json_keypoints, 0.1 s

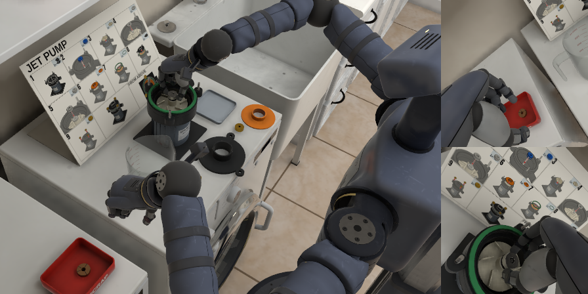R 622 -61 163, 0 0 -100, 100 1 0, 14, tips 13 27 125, 15 66 125, 6 45 70, -10 42 62, -22 41 56. L 462 322 216, 0 0 -100, -100 0 0, 25, tips 14 -19 125, 15 -74 125, 7 -43 74, -10 -40 66, -22 -39 60. Base. Camera 118 760 1059, 26 -61 -75, -86 -49 11
{"right": {"points": [622.0, -61.6, 282.7, 604.6, -61.6, 162.8, 638.6, -61.3, 162.7], "thumb": [13.3, 26.5, 124.5], "index": [15.4, 65.8, 125.1], "middle": [6.2, 45.3, 69.8], "ring": [-9.6, 41.7, 62.2], "little": [-21.8, 40.8, 56.0]}, "left": {"points": [461.7, 322.1, 336.1, 439.2, 321.7, 216.1, 484.5, 321.7, 216.2], "thumb": [14.5, -18.6, 124.6], "index": [14.9, -74.3, 125.3], "middle": [6.5, -43.4, 73.7], "ring": [-10.1, -40.4, 66.4], "little": [-21.5, -39.3, 59.8]}, "base": [0.0, 0.0, 0.000]}

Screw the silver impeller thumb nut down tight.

{"right": {"points": [621.8, -61.1, 283.0, 602.4, -61.0, 163.1, 640.4, -60.9, 163.0], "thumb": [10.3, 24.5, 124.5], "index": [20.3, 68.8, 125.1], "middle": [6.2, 45.2, 68.9], "ring": [-9.7, 41.7, 62.3], "little": [-21.0, 41.0, 55.2]}, "left": {"points": [461.5, 321.7, 336.3, 438.8, 321.3, 216.3, 484.6, 321.3, 216.4], "thumb": [14.6, -18.6, 124.7], "middle": [6.5, -43.5, 73.9], "ring": [-10.1, -40.6, 66.4], "little": [-21.3, -39.3, 59.8]}, "base": [-0.1, 0.0, 0.000]}
